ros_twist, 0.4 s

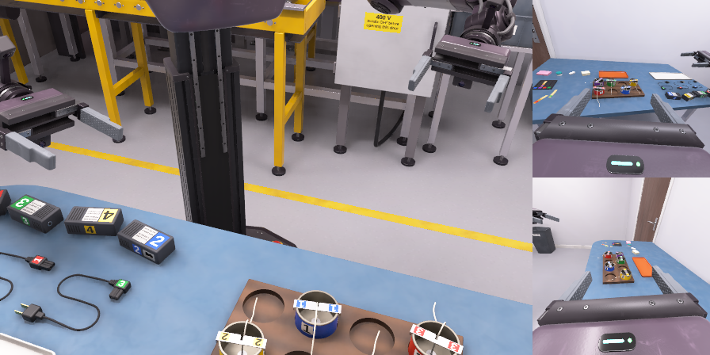R 372 -288 240, 77 61 -17, 64 -75 19, 110. L 442 266 246, 57 -80 -20, -81 -59 4, 110. Camera 984 -258 597, -75 29 -60, 37 93 -1

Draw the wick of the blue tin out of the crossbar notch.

right_twist: {linear: {x: 0.024, y: 0.022, z: -0.013}, angular: {x: 0.07, y: 0.12, z: -0.09}}
right_gripper: {position: 0.110}
left_twist: {linear: {x: 0.000, y: 0.000, z: 0.001}, angular: {x: 0.00, y: 0.00, z: 0.00}}
left_gripper: {position: 0.110}
